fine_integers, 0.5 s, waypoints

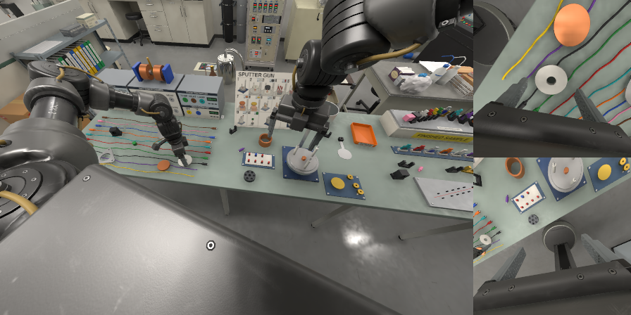R 457 13 1198, 0 0 -100, 0 -100 0, 110. L 419 463 898, 0 0 -100, 69 73 0, 92. Base. Camera 116 30 1547, 51 23 -83, 41 -91 0
45715,1312,119821,31413,2,-3,11000,41877,46295,89831,11603,29187,15,9200,0,0,0

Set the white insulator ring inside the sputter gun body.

45688,1282,119824,31416,10,-8,11000,41660,46250,86386,11593,29159,24,9200,1,0,0
